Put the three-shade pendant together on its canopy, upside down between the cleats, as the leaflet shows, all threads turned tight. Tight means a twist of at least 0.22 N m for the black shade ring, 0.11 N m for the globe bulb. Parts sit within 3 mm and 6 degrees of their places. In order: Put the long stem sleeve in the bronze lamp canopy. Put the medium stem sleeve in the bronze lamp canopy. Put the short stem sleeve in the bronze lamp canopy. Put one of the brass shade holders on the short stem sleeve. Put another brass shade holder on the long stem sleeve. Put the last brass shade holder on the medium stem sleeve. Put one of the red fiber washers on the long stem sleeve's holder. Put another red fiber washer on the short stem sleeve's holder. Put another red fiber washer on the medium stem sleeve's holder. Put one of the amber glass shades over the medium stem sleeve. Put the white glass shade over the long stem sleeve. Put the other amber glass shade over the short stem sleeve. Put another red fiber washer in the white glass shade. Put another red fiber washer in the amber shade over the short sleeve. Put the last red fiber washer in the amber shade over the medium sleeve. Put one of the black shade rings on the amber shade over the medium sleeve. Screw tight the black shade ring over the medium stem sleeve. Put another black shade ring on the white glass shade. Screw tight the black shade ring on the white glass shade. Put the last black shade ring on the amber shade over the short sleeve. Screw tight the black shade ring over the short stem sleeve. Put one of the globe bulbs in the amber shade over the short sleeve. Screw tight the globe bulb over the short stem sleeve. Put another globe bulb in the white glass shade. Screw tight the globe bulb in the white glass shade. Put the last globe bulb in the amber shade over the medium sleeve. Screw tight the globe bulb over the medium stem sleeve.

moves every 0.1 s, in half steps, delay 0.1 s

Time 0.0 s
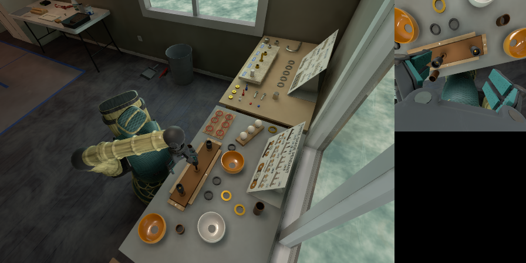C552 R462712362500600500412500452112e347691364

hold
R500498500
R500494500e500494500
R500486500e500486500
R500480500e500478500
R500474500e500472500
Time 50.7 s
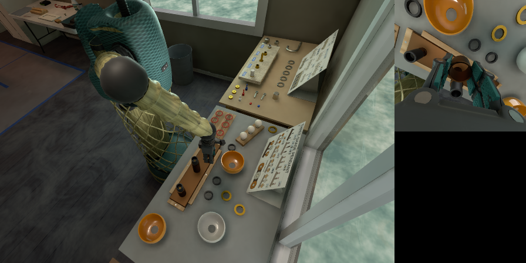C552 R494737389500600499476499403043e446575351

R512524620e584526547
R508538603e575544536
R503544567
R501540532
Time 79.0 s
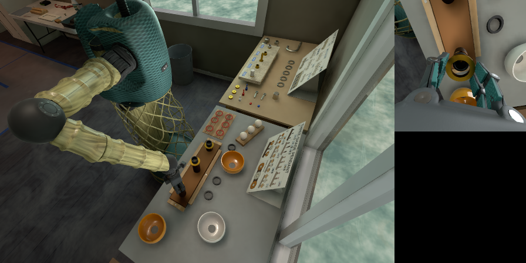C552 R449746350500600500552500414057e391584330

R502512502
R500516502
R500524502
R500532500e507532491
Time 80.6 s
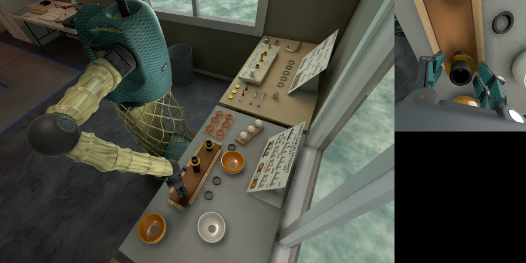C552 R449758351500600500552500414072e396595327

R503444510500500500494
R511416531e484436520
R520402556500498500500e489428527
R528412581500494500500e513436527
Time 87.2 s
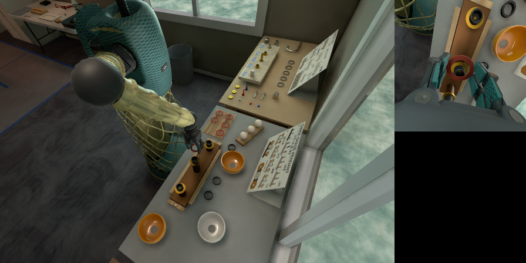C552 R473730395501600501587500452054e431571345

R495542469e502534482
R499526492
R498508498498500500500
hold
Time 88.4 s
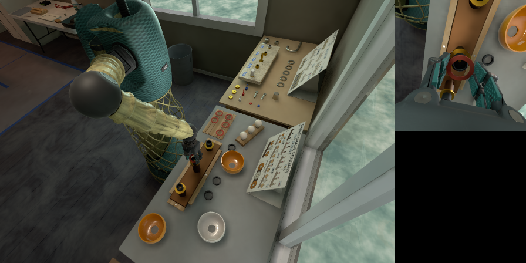C552 R471738386500600500588500452054e430576342

R498500502
R497504506
R499508506
R502510504
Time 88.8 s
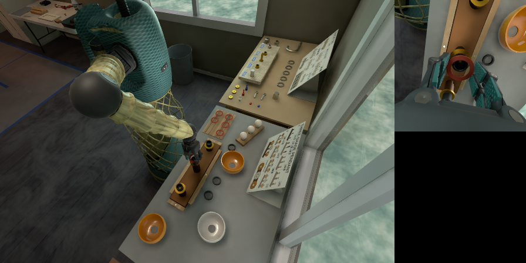C552 R471739387500600500587500452054e430577341

R500512502
R500512502500510500500
R500508500500526500500
R500508500500536500500
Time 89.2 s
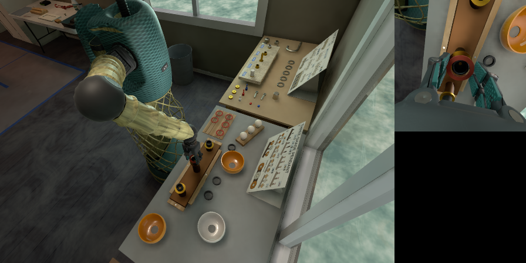C552 R471741387500600500586500449054e431580341

R500508502500536500500
R500510500500526500500e482526482
R500510500e489520489
R500512502e501514494
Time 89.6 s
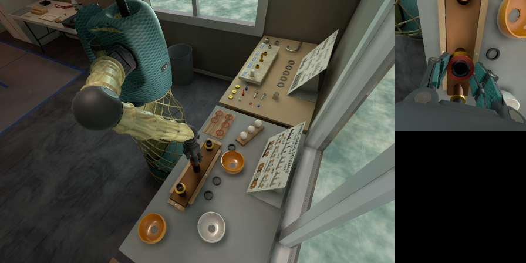C552 R471743387500600500572500430054e427585337

R500512502e504512496
R502510500e502510496
R500510500e504510498
R500510500e504510498
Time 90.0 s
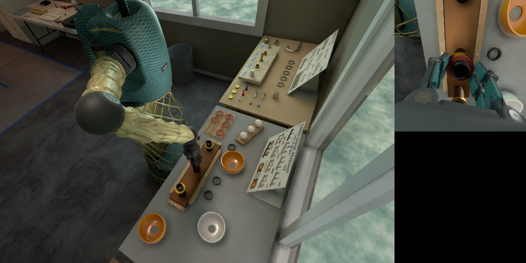C552 R471746387500600500571500430054e428588336

R500508502e504508498
R500504502e502504498
hold
hold
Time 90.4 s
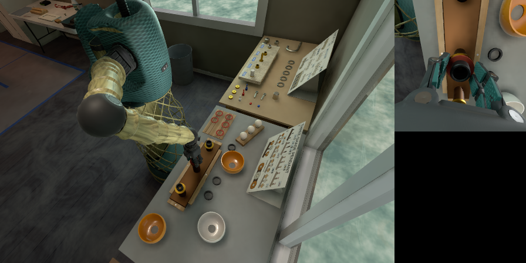C552 R471747387500600500571500430054e429589336

hold
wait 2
R498498502
hold
hold
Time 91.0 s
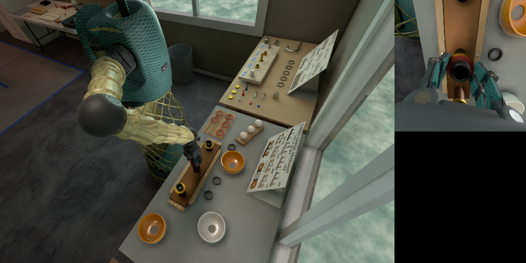C552 R470747387500600500571500430054e429589336

R500500500500502500510
hold
hold
R502484504
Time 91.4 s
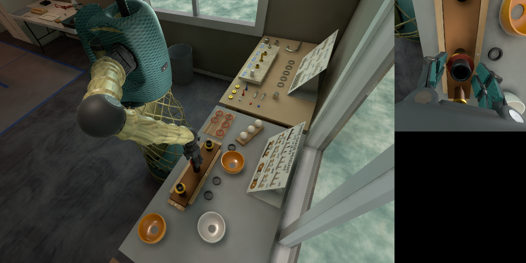C552 R470747387500600500571500429064e428589336

R503460508500500500506
R515446528500498500500
R532442558500496500500
R550458585500492500500
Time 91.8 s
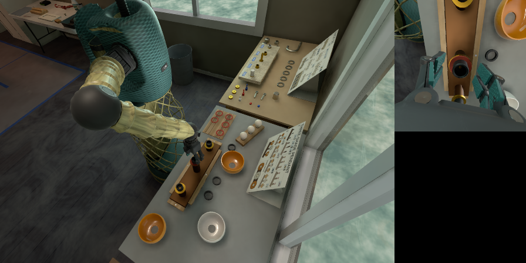C552 R473739391500600500571500430070e428583338

R562482601500490500500e596496548
R565504609500488502500e613518554
R565516609500486500500e619526560
R563524609502486500500e618532566
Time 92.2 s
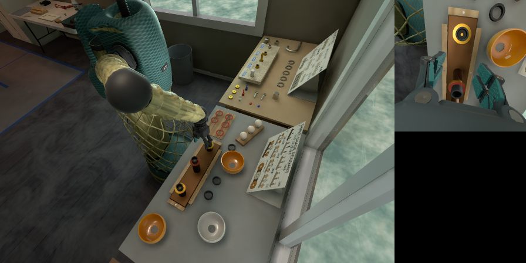C552 R486736412500600499577500436070e447581348

R563530609502486498500e612538569
R564536607502486498500e603546571
R562544605502486498500e599552574
R559554598502488498500e591562573
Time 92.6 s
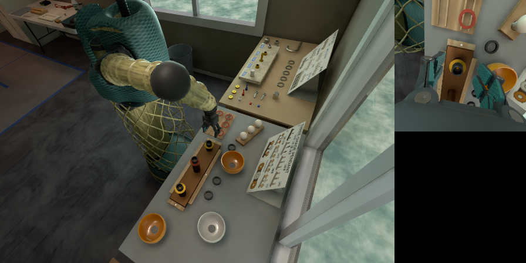C552 R499743435500600499583500444070e472588364

R555568592502490498500e583574571
R549578577500492498500e572582563
R536582560e557584552
R524574539502498498500e539570536
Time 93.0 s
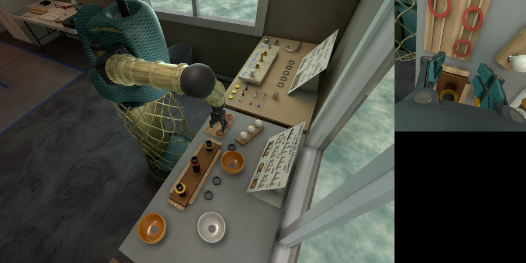C552 R510758453500600499586500450070e490603380

R512556517e520554518
R506534505e508534505
Re500518498
R500502500
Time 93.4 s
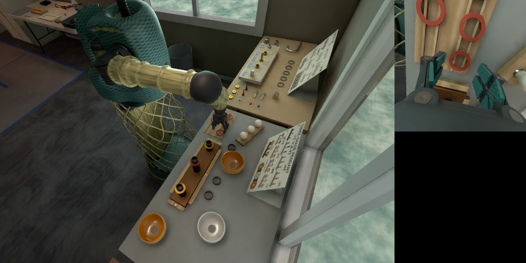C552 R512768457500600500587500450070e496615385

hold
hold
R500516500
R498540500
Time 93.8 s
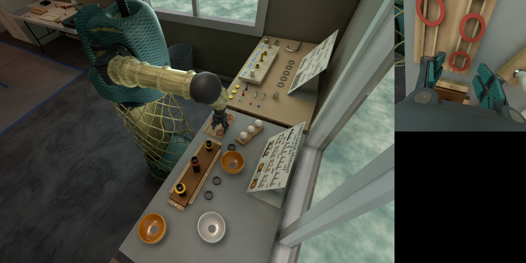C552 R512768457500600500587500450070e496615385

R498552502
R498548502
R498530500498500500500
R498512500498500500478
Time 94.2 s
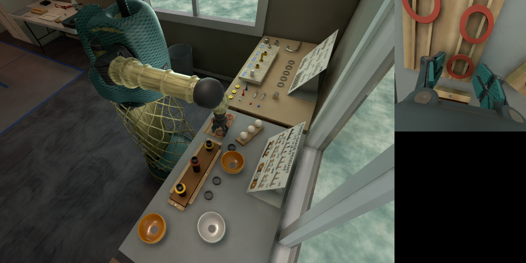C552 R512778457500600500587500450070e498623387

R500500502500500500500
hold
R500500500
hold
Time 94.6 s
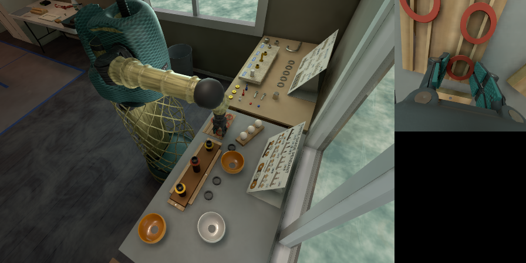C552 R512779457500600500587500450055e498624387

hold
R496478496e491486487
R493450487500500500490
R483424470
R471410453e458408454
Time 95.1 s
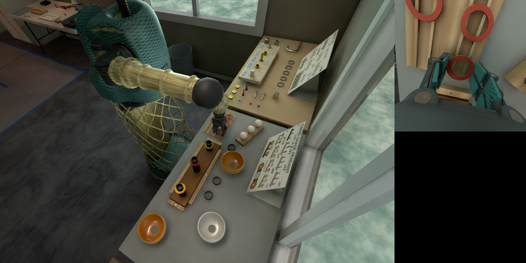C552 R511774456500600500587500450054e497620385

R462406438e442406440
R457410425e432408439
R450428415e424420436
R447446408e420436436
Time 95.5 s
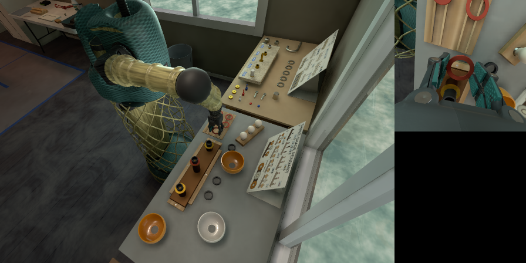C552 R504754443501600500587499450054e485601373

R446480414e430466439
R455510425e449496451
R473530451e475520469
R488534479
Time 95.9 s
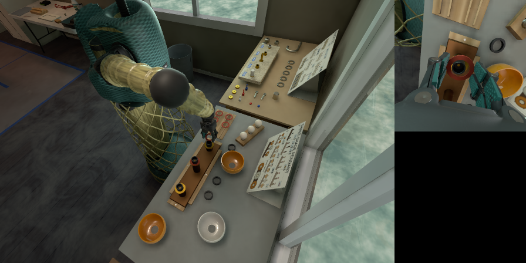C552 R493749426500600500587500450054e470593360

R496524496
hold
hold
hold
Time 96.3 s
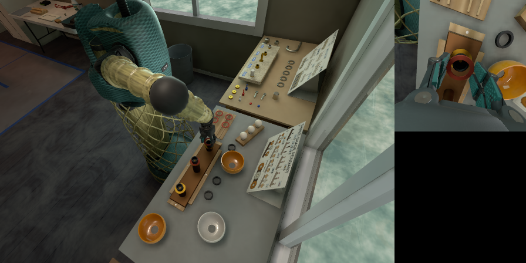C552 R492754423500600500587500450054e470597358

hold
R502502504
R503504506
R504508504
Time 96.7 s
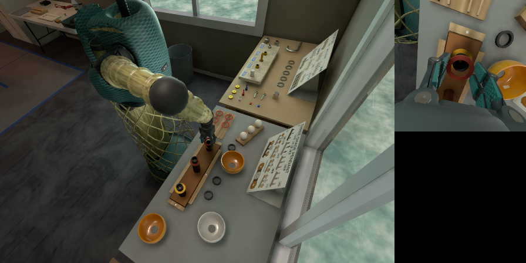C552 R492754423500600500587500450054e470597358

R502510502
R500512502500490500500
R500510502500476500500
R500508500500466500500
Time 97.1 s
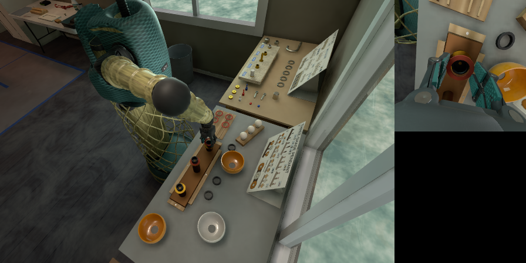C552 R492756423500600500588500452054e471598359

R500508500500462500500
R500508502500472500500
R500510500
R500512500500498500500
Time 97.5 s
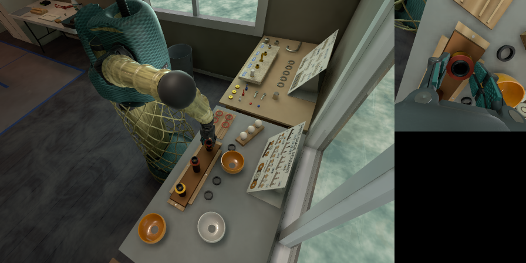C552 R492758423500600500597500475054e476597364

R500512500
R500510500
R500510500
R500512502
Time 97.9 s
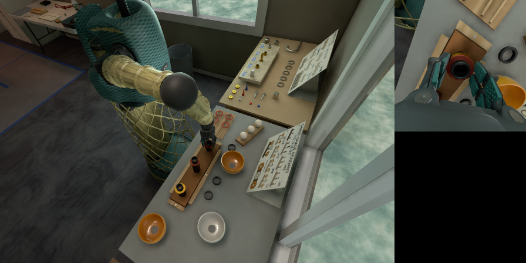C552 R492760423500600500597500476054e476599364

R500510502
hold
hold
R498500500500500500510
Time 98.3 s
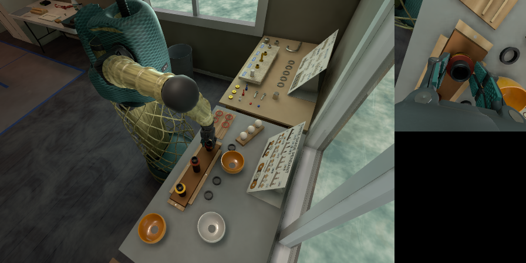C552 R492762423500600500597500476054e477601364

hold
R500500500
hold
hold
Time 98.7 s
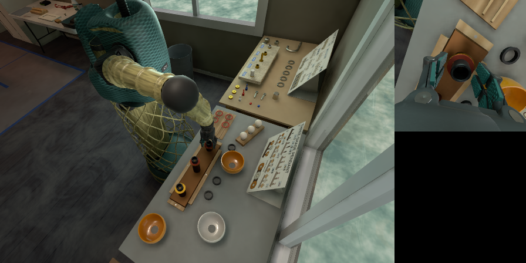C552 R492762423500600500597500476065e477601364

R502482504e494488499
R503460508500500500506
R515446528500502500500
R533446556498504500500
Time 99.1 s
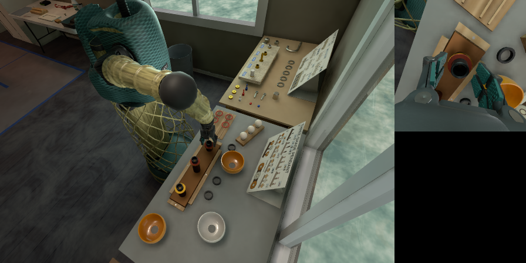C552 R492757424500600500597500476069e476598364

R550462585498510500500
R560486600500516500500e556508564
R564506607502518500500e562532566
R564516605502520500500e561542568
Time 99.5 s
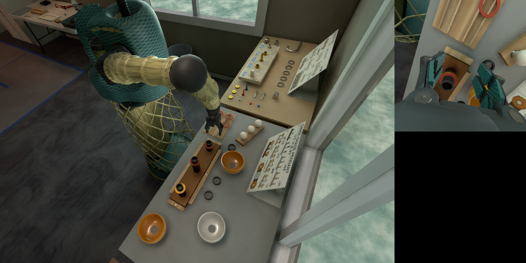C552 R504751443500600500594500467070e484593376

R564526607500520500500e561550570
R564534607500518500500e559558572
R555546594500514498500e553560572
R545554575500508498500e544562565
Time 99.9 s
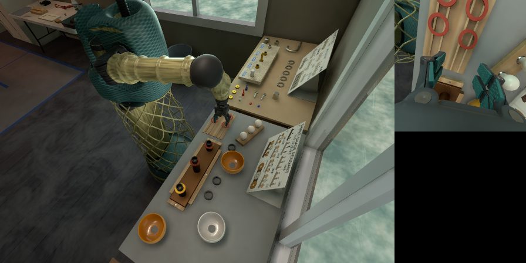C552 R517757465499600499589500454070e498603392

R531552551502504498500e530556543
R518542526502502498500e516542522
R507528509
hold
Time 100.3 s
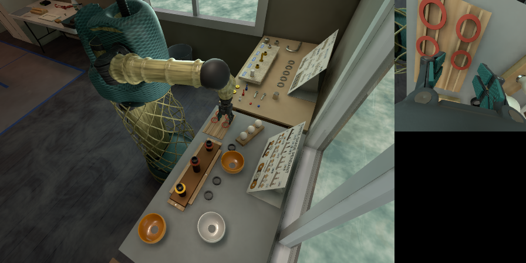C552 R523767475499600500588500452070e505614402

hold
hold
hold
R500500498
R498500498
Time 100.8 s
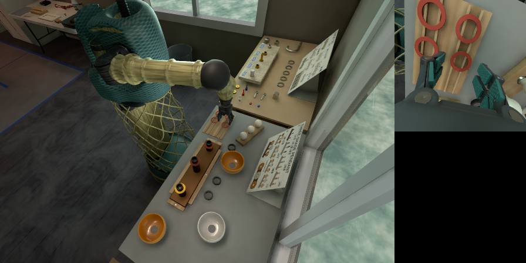C552 R523768475500600500588500452070e505616402

R498500498
hold
hold
R502526500
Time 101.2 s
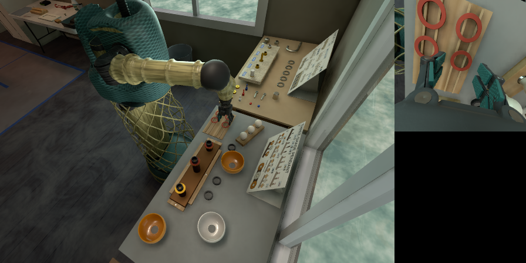C552 R523768474500600500588500452070e505616402

R504550500
R502554500e507546507
R504542500e504540502
R500524500
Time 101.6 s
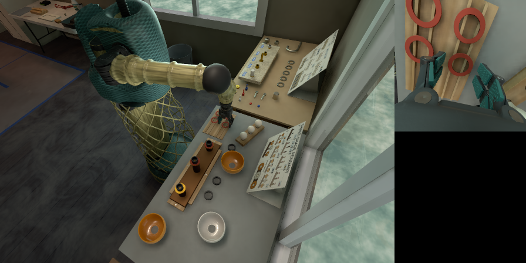C552 R523776474500600500588500452070e506622404

R498508500500500500478
hold
hold
hold
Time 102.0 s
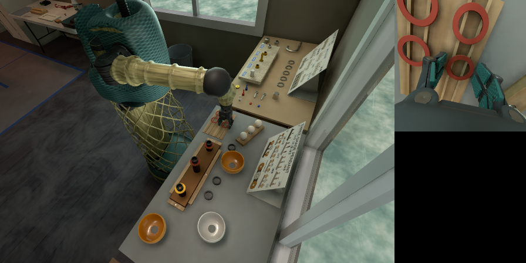C552 R523779474500600500588500452057e506625404

hold
hold
hold
R500500502500500500490
hold
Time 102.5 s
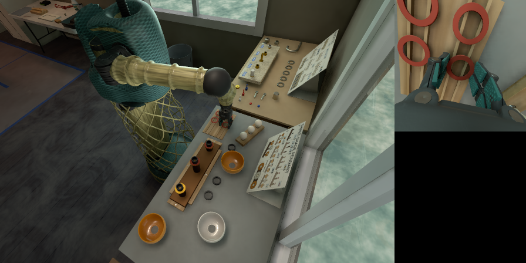C552 R523779474500600500588500452055e506625404

hold
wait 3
R495476493
R488450481
R474428455e473430451
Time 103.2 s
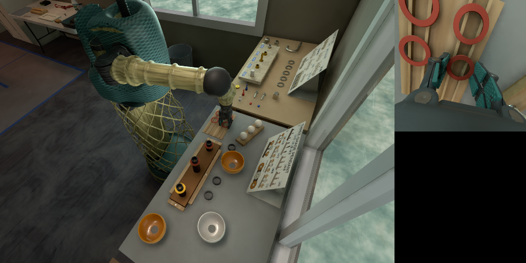C552 R523777474500600500588500452054e506624404

R459420432500498500500e459420432
R448422412500496500500e447416422
R443428404500496502500e439418424
R441434402500496502500e432422421
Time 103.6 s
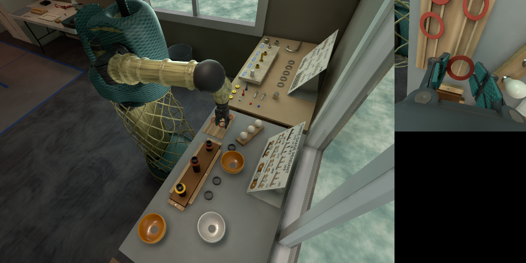C552 R515761461501600500588499453054e498607391

R440438400498494502500e425426422
R440442398498492502500e419428424
R436446393498492502500
R436450393500492502500
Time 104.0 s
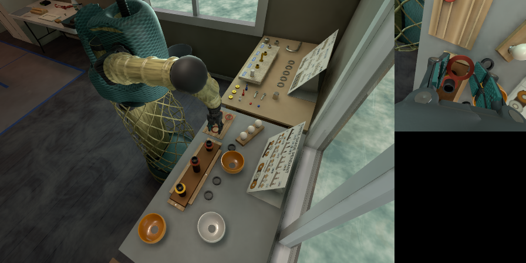C552 R502748439501600500590499457054e482591374

R436456393500492502500e402438436
R435462389498492502500e398444440
R433468387498492502500
R435472387498492502500
